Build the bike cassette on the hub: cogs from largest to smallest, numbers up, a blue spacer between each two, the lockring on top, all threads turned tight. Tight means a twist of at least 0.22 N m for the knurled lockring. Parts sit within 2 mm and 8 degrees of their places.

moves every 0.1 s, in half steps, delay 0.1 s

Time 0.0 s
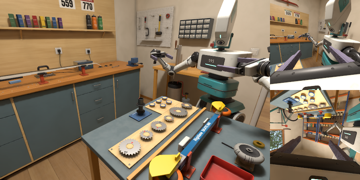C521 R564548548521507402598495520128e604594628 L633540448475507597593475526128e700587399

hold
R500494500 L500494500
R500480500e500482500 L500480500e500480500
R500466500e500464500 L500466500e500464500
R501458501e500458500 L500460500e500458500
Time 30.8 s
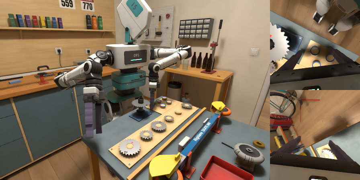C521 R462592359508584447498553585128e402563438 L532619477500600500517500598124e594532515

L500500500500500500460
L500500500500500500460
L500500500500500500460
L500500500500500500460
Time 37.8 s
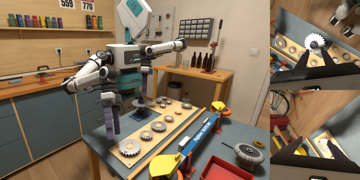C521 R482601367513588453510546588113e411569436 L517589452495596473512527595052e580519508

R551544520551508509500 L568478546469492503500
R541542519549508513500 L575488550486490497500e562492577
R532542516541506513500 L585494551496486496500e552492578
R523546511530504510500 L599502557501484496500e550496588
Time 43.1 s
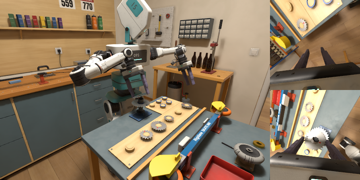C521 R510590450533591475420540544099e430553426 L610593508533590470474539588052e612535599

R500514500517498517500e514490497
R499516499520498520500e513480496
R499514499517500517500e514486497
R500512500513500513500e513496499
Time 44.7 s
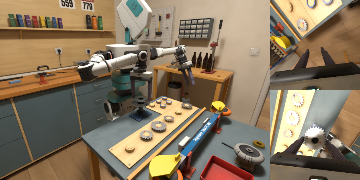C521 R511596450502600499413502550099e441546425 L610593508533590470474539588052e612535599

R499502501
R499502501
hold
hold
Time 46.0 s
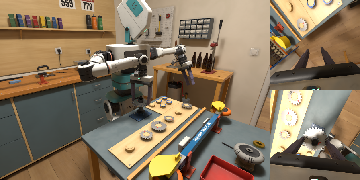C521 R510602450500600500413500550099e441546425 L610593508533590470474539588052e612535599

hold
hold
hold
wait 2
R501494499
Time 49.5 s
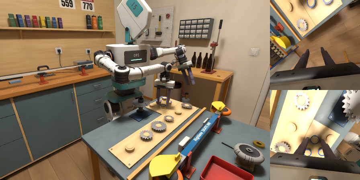C521 R551618473500600500409500542056e484554439 L610593508533589470474539588052e612535599

hold
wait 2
R500500500500500500460
R500500500500500500460
R500500500500500500460
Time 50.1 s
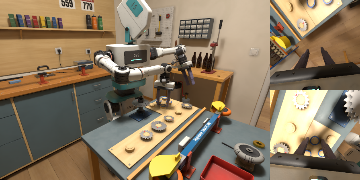C521 R551619473500600500409500542056e484555439 L610593508533589470474539588052e612535599

hold
R500500500500500500460
R500500500500500500490
R500490500500500500490
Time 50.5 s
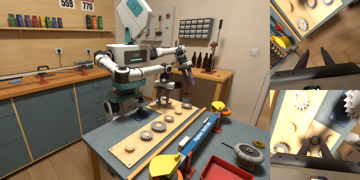C521 R551619473500600500409500542043e484555439 L610593508533589470474539588052e612535599

R499476499499500499490
R487458490494500486500
R468440479489500466500
R449432471485500453500
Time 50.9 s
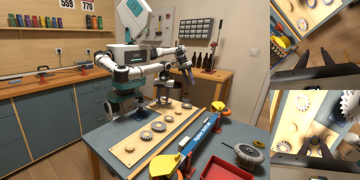C521 R550614472504600498409505542043e481553437 L611593508533590470474539588052e612535599

R437432464479500448500
R424432460478500455500
R408434453482502482500
R400444447487504507500
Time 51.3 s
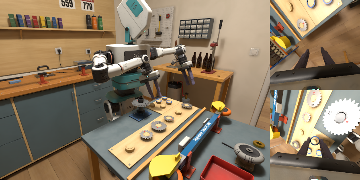C521 R536599464540590483418543538043e453549426 L610593508533590470474539588052e612535599

R401460446491504517500
R408476450494502517500
R431490464
R459500479
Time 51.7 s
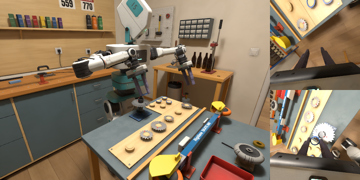C521 R515590453534591476417541537043e432542425 L610593508533590470474539588052e612535599

R482502490500500503500
hold
hold
R500508500506500506500
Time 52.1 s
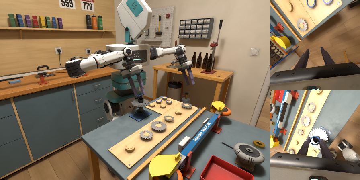C521 R510589450532591476416540537043e426542426 L610593508533590470474539588052e612535599

R500514500511500511500
R503518500518500516500
R503518500521500519500
R500516500520498517500
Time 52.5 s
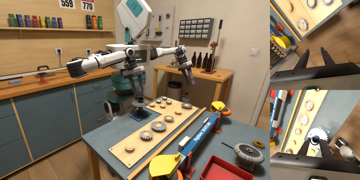C521 R510592450525595483413530539043e428542426 L610593508533589470474539588052e612535599

R500514500514498511500
R500510500506500506500
R500508500
R501504499500500503500
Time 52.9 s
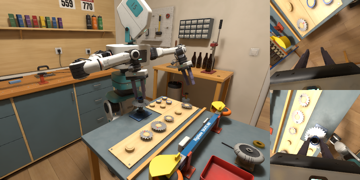C521 R510595450516598494411517541043e431544425 L610593508533589470474539588052e612535599

R503502497503500506500
R504500499504500507500
R503500500504500510500
R501500499506500511500
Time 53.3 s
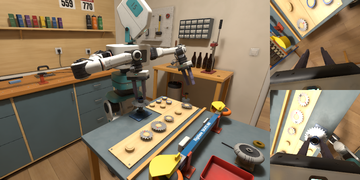C521 R510596449513599495410513542043e433544425 L610593508533589470474539588052e612535599

R501500499506500511500
R503502500504500510500
R503502500503500509500e516492499
R500502500503500506500
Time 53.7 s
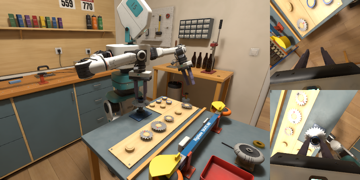C521 R510596449504600499409504542043e439543425 L610593508533589470474539588052e612535599

R500502500503500503500
R499504501
hold
hold
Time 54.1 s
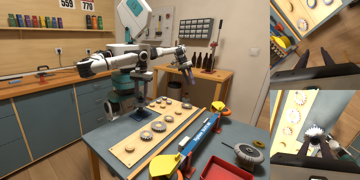C521 R510596449500600501409500542043e440542425 L610593508533589470474539588052e612534599

hold
R500510500
R500520500
R500520500
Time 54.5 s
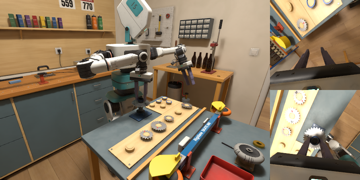C521 R510598449500600501409500542043e440543425 L610593508533589470474539588052e612534599

R500516500
hold
R500504500
R500502500
hold
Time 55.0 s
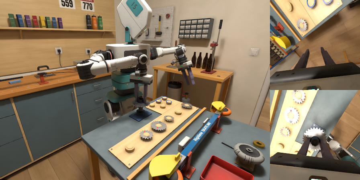C521 R510601449500600501409500542043e440544425 L610593508533589470474539588052e612534599

R500502500500500500540
R500502500500498500540
R500500500500498500540
R500500500500498500540
R500498500500496500540
R500488500500498500533
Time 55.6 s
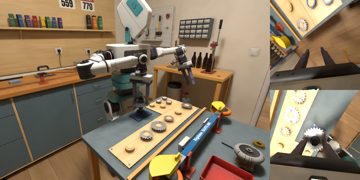C521 R510601449500600501409500541079e440544425 L610593508533590470474539588052e612534599

R503472497499498499500
R511454483489486489500
R521448468476472476500
R530466451466464469500
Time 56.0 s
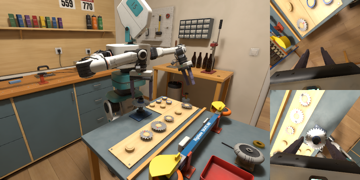C521 R512593447507600495406508533101e439542425 L611593508533590470474539588052e612534599

R539490439458458469500
R543512432455452477500
R544526431458448488500
R544538431467444504500
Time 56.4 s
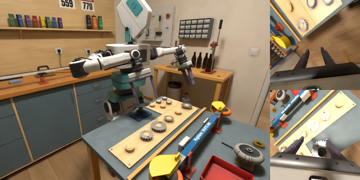C521 R520592433531591472405531494101e431542425 L610593508533589470474539588052e612534599

R544548431480442523500
R540554438498444538500
R533552448514452545500
R524550459524460544500
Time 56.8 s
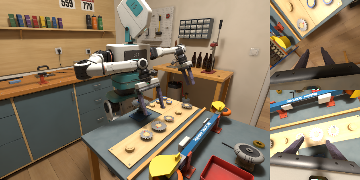C521 R529603419525594477413511452101e436545425 L610592508533589470474539588052e612534599

R521550468528466540500
R516552479522472528500
R510550487514478517500
R503542492506486509500
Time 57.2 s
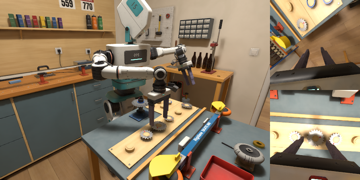C521 R534614413502600498425500433101e457546427 L611593508533589470474539588052e612534599

R501530496
R501518499
R500506500500500500500
hold
